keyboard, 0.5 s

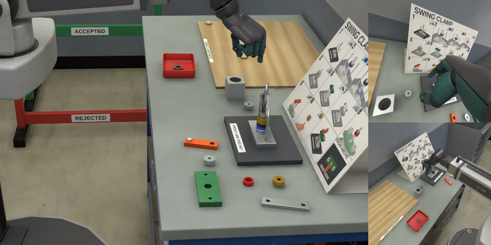R 190 623 1430, 7 97 23, 88 5 -48, 23, tips 15 19 122, 15 77 123, 6 36 87, -9 31 78, -18 32 70. Camera 1661, 1 50 86, 100 -3 0

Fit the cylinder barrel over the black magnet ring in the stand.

> a15 f46 w88 k11 q30 j5 x1
